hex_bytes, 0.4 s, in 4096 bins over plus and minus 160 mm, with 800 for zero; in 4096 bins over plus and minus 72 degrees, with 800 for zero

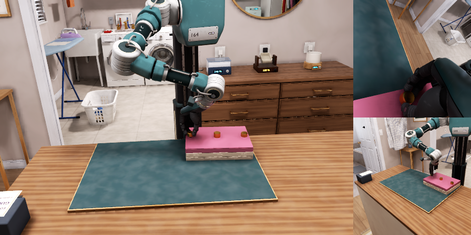R 29 526 1094, 0 100 0, -72 0 69, 16, tips 14 28 124, 24 59 125, 6 58 125, -10 43 56, -22 41 51. Base. Camera 1495, -2 39 92, 100 4 0

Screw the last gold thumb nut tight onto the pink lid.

8007F9833800800800FD4800800800800800800800800800800800800800800800800800800
